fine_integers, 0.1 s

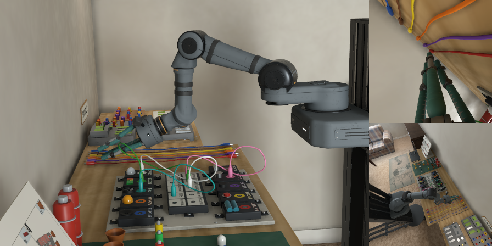R 776 -122 40, 91 -2 -41, -41 2 -91, 23. Camera 596 1640 515, -5 -98 -21, -100 6 -3
77585,-12241,3995,-14907,15389,-9894,2286

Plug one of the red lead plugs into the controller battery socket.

79196,-12242,3695,-15077,15177,-9920,2286
